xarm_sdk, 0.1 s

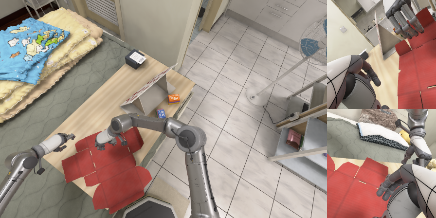R 656 -23 236, -11 2 -99, 19 98 0, 41, tips 14 21 134, 25 77 135, 7 77 135, -12 78 132. L 773 166 214, 16 -23 -96, -38 88 -28, 26, tips 15 -21 122, 17 -80 124, 7 -47 80, -11 -44 71. Base. Camera 397 -134 1140, 33 -28 -90, -45 -88 11
right.set_servo_cartesian([656.4, -22.7, 236.2, -179.7, -6.3, 169.0])
right.set_gripper_position(332)
right.move_thumb(13.7, 20.5, 133.8)
right.move_index(24.6, 77.4, 135.1)
right.move_middle(6.8, 77.2, 135.0)
right.move_ring(-11.7, 78.5, 131.7)
left.set_servo_cartesian([773.4, 166.3, 214.4, -163.9, 2.8, -156.1])
left.set_gripper_position(217)
left.move_thumb(14.9, -21.0, 121.9)
left.move_index(16.7, -80.3, 123.6)
left.move_middle(6.6, -46.9, 80.0)
left.move_ring(-10.6, -43.7, 71.4)
base.move(0.0, 0.0, 0.0)

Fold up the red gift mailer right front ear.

right.set_servo_cartesian([656.3, -22.7, 235.8, -179.9, -6.2, 169.1])
right.set_gripper_position(310)
right.move_thumb(14.4, 23.8, 133.8)
right.move_ring(-11.8, 78.6, 131.7)
left.set_servo_cartesian([773.5, 166.7, 214.3, -164.0, 2.8, -156.1])
left.set_gripper_position(216)
left.move_thumb(14.5, -20.7, 122.0)
left.move_index(16.5, -79.8, 123.8)
left.move_middle(6.6, -46.9, 79.9)
left.move_ring(-10.6, -43.9, 71.8)
